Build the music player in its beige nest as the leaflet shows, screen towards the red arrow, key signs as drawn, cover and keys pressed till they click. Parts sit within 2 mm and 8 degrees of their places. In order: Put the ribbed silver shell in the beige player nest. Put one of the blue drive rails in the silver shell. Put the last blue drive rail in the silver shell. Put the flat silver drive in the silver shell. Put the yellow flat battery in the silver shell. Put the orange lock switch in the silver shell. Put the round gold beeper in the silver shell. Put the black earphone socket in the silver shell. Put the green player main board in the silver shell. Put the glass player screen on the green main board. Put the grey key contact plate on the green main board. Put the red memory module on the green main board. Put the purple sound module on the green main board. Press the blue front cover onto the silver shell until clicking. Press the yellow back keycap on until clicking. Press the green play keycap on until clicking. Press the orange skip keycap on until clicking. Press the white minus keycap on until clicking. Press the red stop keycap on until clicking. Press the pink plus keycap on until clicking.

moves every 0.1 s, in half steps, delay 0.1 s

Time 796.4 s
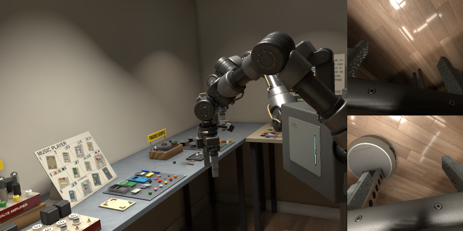C509 R544588654500600500487500599110e603508677 L522601544500600500514500401110e568504500

hold
R500496500 L500496500
R500486500e500486500 L500486500e500486500
R500472500e500472500 L500472500e500472500
R502458499e500458500 L500458500e500458500
R502450499e502454499 L502450499e502454499
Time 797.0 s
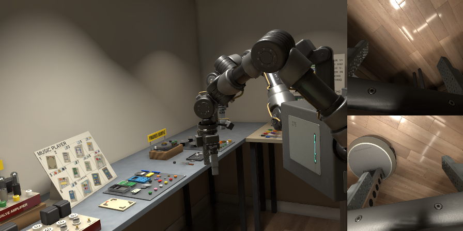C509 R544585654500600500487500599110e604506677 L521598544500600500514500401110e568502500

R502444499e502450496 L502444499e504450499
R500446500e502450496 L502446499e504452499
R500450500e501452497 L500450500e503454501
R500458500e498456501 L500458500e498458501
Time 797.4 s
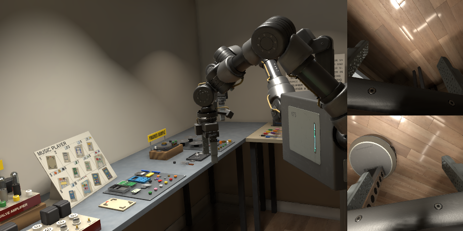C509 R544574654500600500487500599110e604496677 L522588544500600500514500401110e568492500

R500458500e498456501 L500458500e498456501
R500458500e498456501 L500458500e497456499
R500456500e500456500 L500456500e500456500
R502456499e500456500 L502456499e500456500
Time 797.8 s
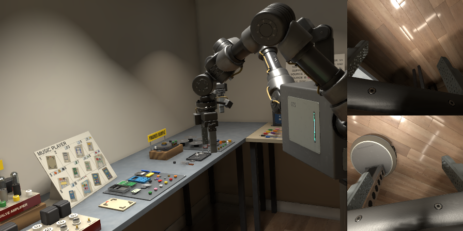C509 R544566654500600500487500599110e604487677 L522579544500600500514500401110e568483500

R502454499e500456500 L502456499e500454500
R500452500e500454500 L500454500e500454500
R500456500e498456501 L500456500e500456500
R500458500e498456501 L499456498e500456500
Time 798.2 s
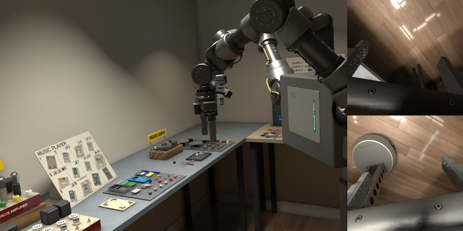C509 R545557654500600500487500599110e604478677 L522570544500600500514500401110e568474500

R500464500e496460505 L499464498e496458501
R499476498e496470505 L500476500e494468502
hold
hold
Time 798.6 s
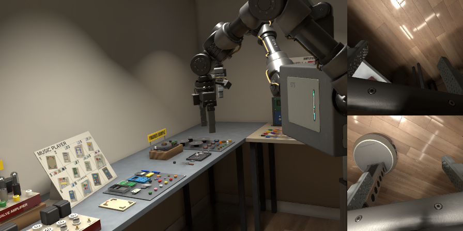C509 R544550654500600500487500599110e603471677 L522563544500600500514500401110e568466500

hold
hold
R502498499
hold
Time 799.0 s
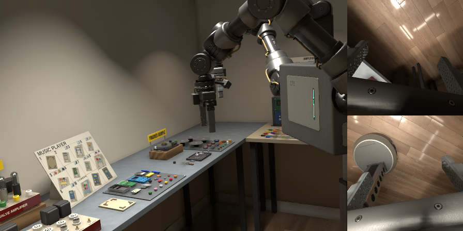C509 R544550654500600500487500599110e603470677 L521563544500600500514500401110e567466500

B500500498
B500500492
B500500484
B500500475
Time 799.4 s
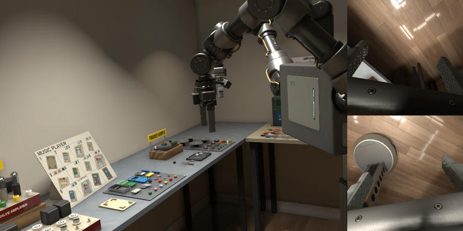C509 R545550655500600500487500599110e604470678 L521563544500600500513500401110e567466501

R504498502 B500500468
B500500461
B500500454
R501500502 B500500448
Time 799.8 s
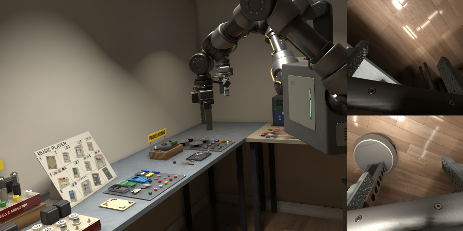C509 R555549662500600500496500600110e616470680 L521563555500600500504500400110e563466507

L501500502 B500500442
B500500437
R503500501 B500500432
B500500427
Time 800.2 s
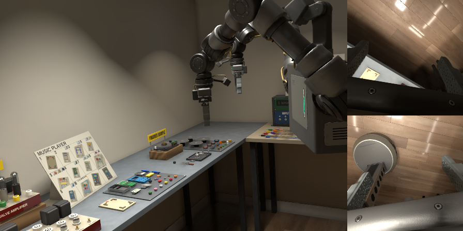C509 R575550674500600500513500599110e639470681 L524563574500600500487500401110e557466520

B500500424
B500500420
B500500418
L500498500 B500500417
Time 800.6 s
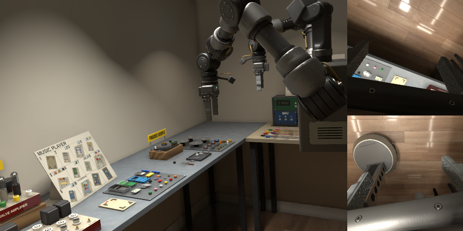C509 R606550685500600500535500594110e669470677 L533563599500600500465500406110e553466539

B500500416
B500500415
B500500414
R502498499 B500500416
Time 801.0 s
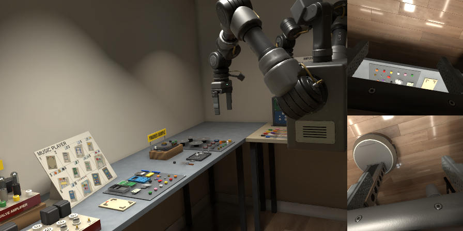C509 R640550688500600500557500582110e700470665 L548563623500600500443500418110e553466560

B500500417
B500500420
B500500423
B500500427
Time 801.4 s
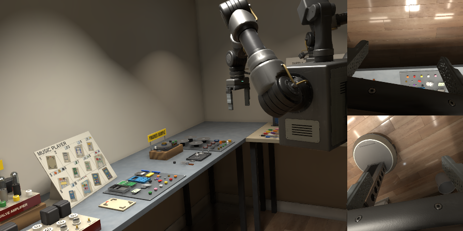C509 R674550683500600500576500566110e726470646 L569563642500600500425500434110e558466580

B500500431
B500500438
R497500499 L499500498 B500500443
B500500449
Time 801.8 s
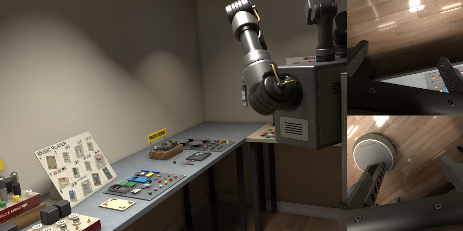C509 R701550672500600500587500549110e744470626 L589563654500600500413500451110e566466595

B500500455
L497500499 B500500461
R497498499 B500500469
L497500499 B500500477
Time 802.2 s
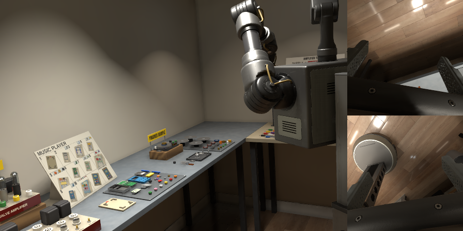C509 R717550662500600500593500536110e753470610 L604563659500600500407500464110e573466604

B500500484
R497500502 L494500499 B500500492
R497500502 B503500498
B510500500
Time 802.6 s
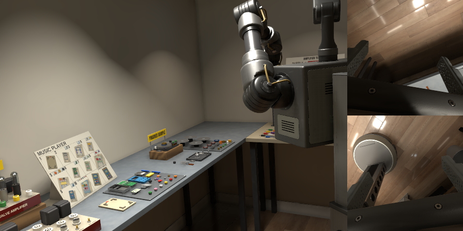C509 R723549658500600500595500531110e756470604 L610563660500600500405500469110e575466607

B520500500
B530500500
B540500500
B549500500
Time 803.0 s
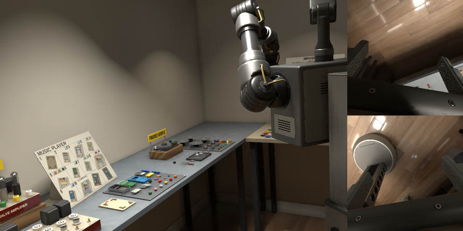C509 R720549664500600500595500531110e754470611 L607563667500600500405500469110e573466614

B556500500
B561500500
B564500500
B568500500
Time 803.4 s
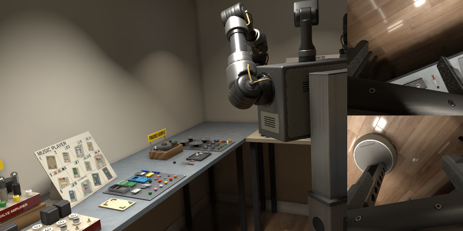C509 R713549687500600500595500531110e747470633 L600563689500600500405500469110e565466636

B570500499
B569500499
B566500499
B562500500
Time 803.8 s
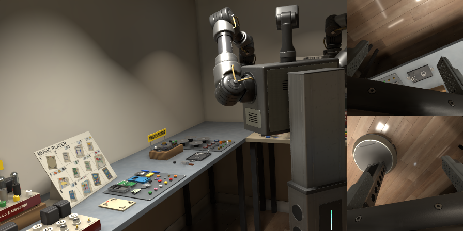C509 R704550715500600500595500531110e737470661 L591563718500600500405500469110e556466664

B557500500
L503496493 B552500500
B544500499
B535500499
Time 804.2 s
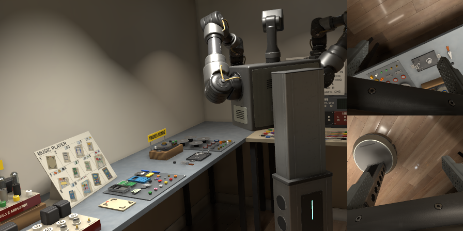C509 R696550739500600500595500531110e730470685 L583563741500600500405500469110e549466688

B525500500
B515500500
B507500502
B504500508
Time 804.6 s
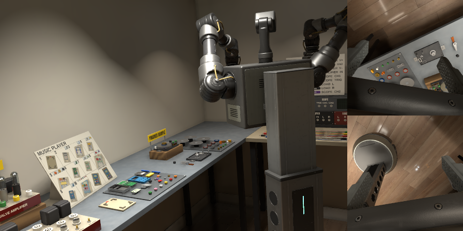C509 R692550750500600500595500531110e726470696 L580563753500600499405500469110e545466699

B507500520
B512500534
R492502510 L493504507 B517501546
L490504507 B521501557
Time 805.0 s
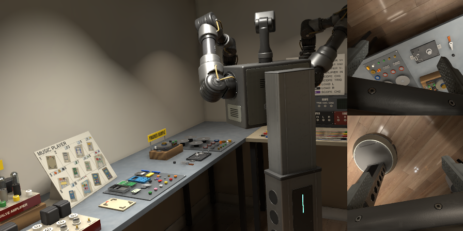C509 R687549756500600501593500536110e722470705 L574562753500600500407500464110e541466699

B525501565
R494498499 B527502571
B529502576
B530502577
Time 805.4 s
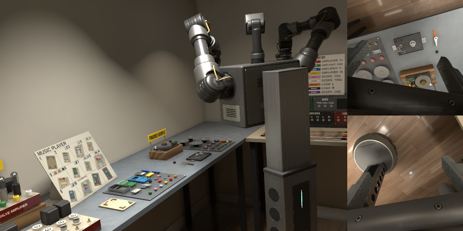C509 R659550779500600500585500553110e704470735 L548563755500600500415500447110e527466695

B530502577
B528502575
B527502570
B525502563
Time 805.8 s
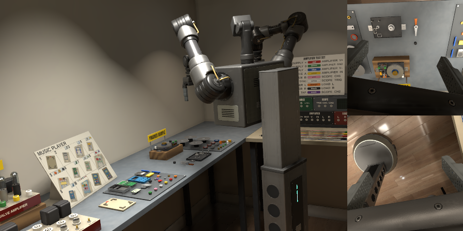C509 R620550800500600500571500571110e675470766 L519563751500600500429500429110e512466687

B521501554
R503498498 B517501544
B513501533
R506500498 L504498499 B508501520
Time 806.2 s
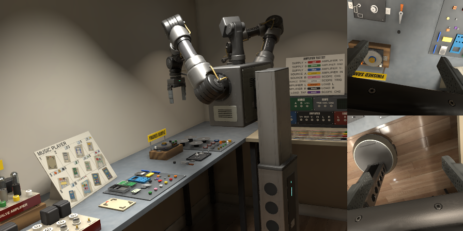C509 R589550808500600500558500581110e649470785 L498563743500600500442500418110e502466679

R506500498 L504498499
L507498500
R508498497
hold
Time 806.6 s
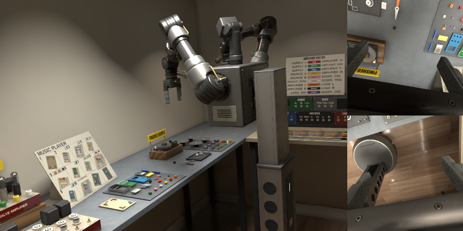C509 R583550809500600500555500583110e644470788 L494563741500600500445500416110e500466678

hold
hold
hold
hold
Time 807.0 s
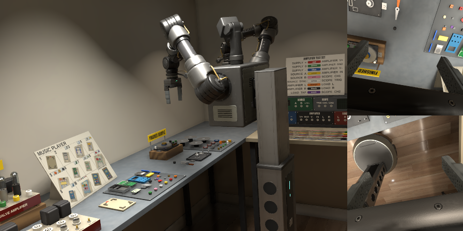C509 R584549809500600500555500583110e644470788 L494563741500600500445500417110e500466678

R503500501
hold
hold
L497500495500486500500 B500500500
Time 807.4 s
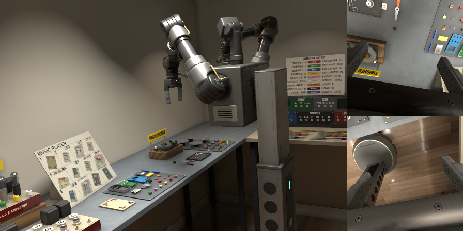C509 R584550809500600500555500583110e644470788 L494563741500600500445500417110e500466678

L494498487499470498500
L493496478501448497500
L490494471501434497500
L488496467501428497500
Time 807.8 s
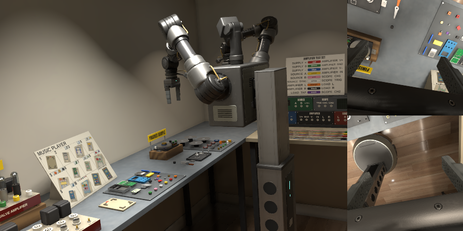C509 R584550809500600500555500583110e644470788 L493562738501600500467500406110e496466674

L488496467499426496500
L486496468499424496500
L486494468501424497500
L486494468501424497500
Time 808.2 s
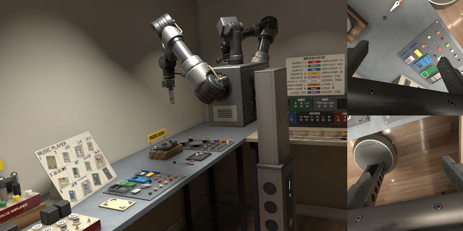C509 R584550809500600500555500583110e644470788 L491562733503600501511501401110e490466670

L489494469501426497500
L488494467501424497500e473500463
L486496468502426499500e476498463
L486494468502426499500e476498461
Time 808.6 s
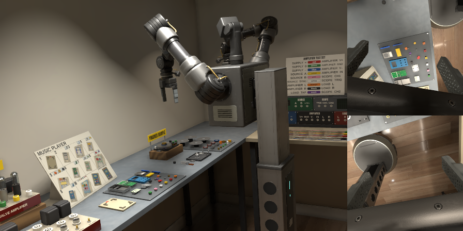C509 R584550809500600500555500583110e644470788 L488561727504600503559500419110e483467663

L487494470503426498500e475500462
L487496470503426498500e477502462
L485496469502424499500
L485494469502424499500
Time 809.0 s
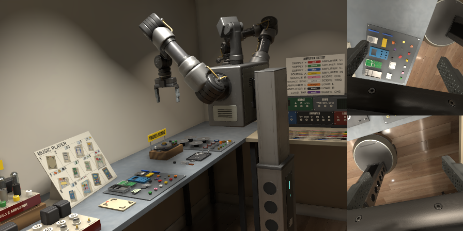C509 R584550809500600500555500583110e644470788 L486560721502600507591501458110e478466655

L486494468503424501500
L486494468503426501500
L486494468503426501500e496494472
L485494467503424501500e500492474
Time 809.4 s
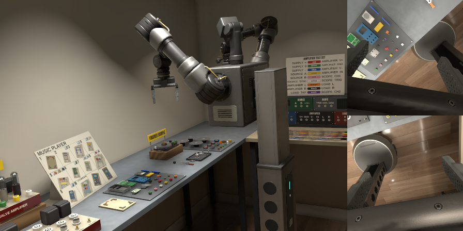C509 R584550809500600500555500583110e644470788 L483559715498600509600501508110e474467648

L483496468502424503500e502494477
L483496468502426503500e501496480
L485496467501426502500e502496482
L485494467501424502500e502494484
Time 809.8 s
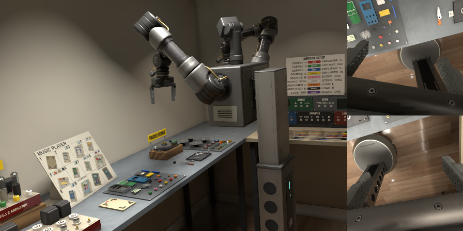C509 R584550809500600500555500583110e644470788 L479558708492599509583501556110e474466643

L485494467501424502500e503494486
L485494467501424504500
L487496466499426503500
L487496466499426503500
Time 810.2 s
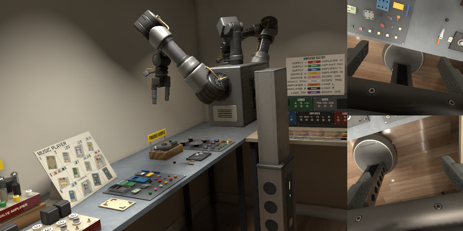C509 R584549809500600500555500583110e644470788 L476557702487599505545502590110e475465640

L486494464499424503500
L486494464499424503500e506494491
L487494466499426503500e507494493
L488496464498426504500e503496493
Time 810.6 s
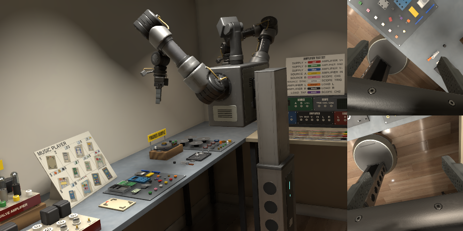C509 R584550809500600500555500583110e644470788 L474556695485599497495502600110e475464638

L488494464498424504500e498500494
L488494464497424502500e497502492
L487494466497426502500e495502489
L488496464497424502500e492504488
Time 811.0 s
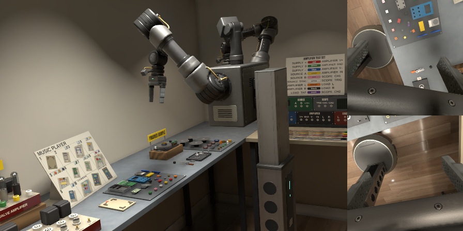C509 R584550809500600500555500583110e644470788 L471555688487598489446502584110e475464636

L490496466497424502500e490506485
L490496466497426502500e489508483
L491494465497426499500e488508479
L492494467497426499500
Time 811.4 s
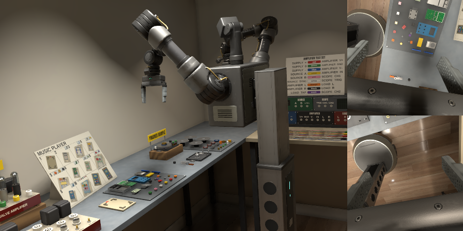C509 R584550809500600500555500583110e644470788 L469554682493598482412503547110e473465634

L491494468497426499500
L490496466496424501500
L491496468496426501500e489510469
L493496471497424499500e501500468
